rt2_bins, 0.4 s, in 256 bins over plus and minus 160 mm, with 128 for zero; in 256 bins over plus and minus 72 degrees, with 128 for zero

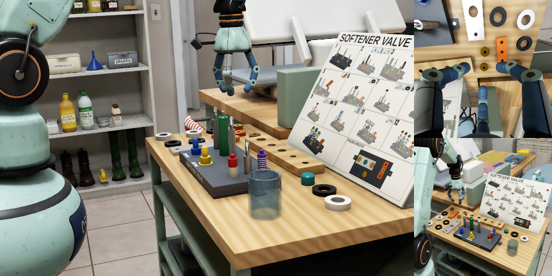R 449 261 141, 0 -1 -100, 46 89 -1, 50, tips 0 -33 146, 29 17 147, -28 16 146. Base. Camera 174 -890 340, 16 95 -26, 98 -19 -5

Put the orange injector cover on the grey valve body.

0 140 173 87 128 128 142 165 128 128 128 128 128 128 128 128 128 128 128 128
